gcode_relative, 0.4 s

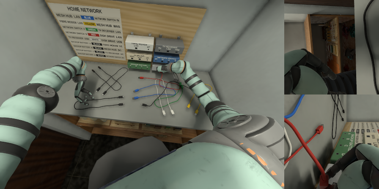R 575 -380 71, 61 -25 -76, 46 89 8, 2, tips 4 25 105, 15 42 105, 6 38 53. L 475 130 83, -50 -42 -75, 64 -77 0, 16, tips 12 -19 105, 13 -59 105, 6 -36 63. Base. Head -22 50. Camera 116 -28 571, 50 -24 -83, -38 -92 4

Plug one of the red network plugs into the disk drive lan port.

T1 G91 G1 X-19.6 Y10.8 Z-0.4 A0.1 B0.2 C0.0 S0.0
T1 M100 (thumb) -1.0 -19.0 11.9
T1 M100 (index) -4.3 16.3 12.2
T2 G91 G1 X4.2 Y-2.2 Z-1.1 A0.1 B0.2 C0.0 S16.4
M100 (base) 0.3 -0.2 0.0
